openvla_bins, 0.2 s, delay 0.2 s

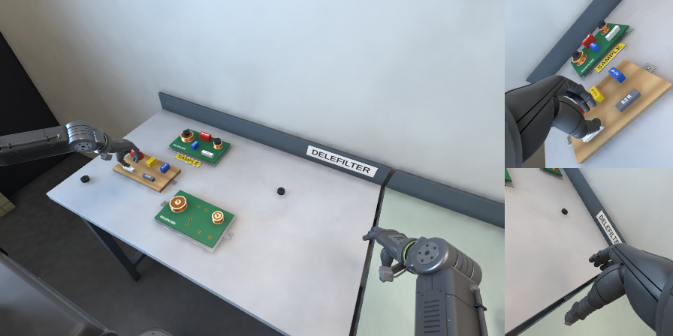R 290 210 609, -3 69 72, -5 -72 69, 81, tips 13 -10 103, 18 89 104, 3 90 105, -11 90 102, -24 88 86. L -428 -20 909, -2 70 72, -53 60 -60, 19, tips 13 -25 103, 20 -56 105, 5 -56 104, -8 -34 55, -18 -33 49. Base. Camera 731, 2 -69 -72

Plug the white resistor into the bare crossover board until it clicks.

128 128 128 128 128 128 255 128 128 128 128 128 128 128 128 128 128 128 128 128 128 128 127 127 129 128 128 128 80 128 128 128 128 128 128 128 128 128 128 128 128 128 128 128 128 128 128
